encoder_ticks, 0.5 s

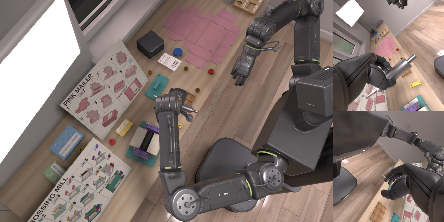R joints 131 55 -96 127 142 -65 -26, 303 -88 371, 0 0 -100, -13 99 0, 22, tips 13 22 105, 20 57 106, 5 57 105, -8 34 56, -18 33 50. L joints 108 52 -87 105 122 -70 -28, 459 117 324, 0 0 -100, -14 99 0, 23, tips 13 -22 104, 19 -57 105, 5 -57 105, -8 -36 47, -18 -35 43. Torso joints 680. Base. Camera 314 479 1178, 19 -34 -92, -85 -53 2
3543,2673,958,3488,3661,1308,1747,22,13,22,105,20,57,106,5,57,105,-8,34,56,-18,33,50,3274,2636,1058,3241,3433,1252,1733,23,13,-22,104,19,-57,105,5,-57,105,-8,-36,47,-18,-35,43,680,0,0,2048

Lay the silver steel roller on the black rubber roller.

3545,2676,959,3492,3661,1307,1748,22,13,23,105,20,56,106,5,57,106,-8,34,56,-18,33,50,3276,2636,1059,3245,3433,1253,1737,8,16,-52,91,18,-42,100,5,-42,99,-9,-35,47,-18,-35,43,680,89,96,2046
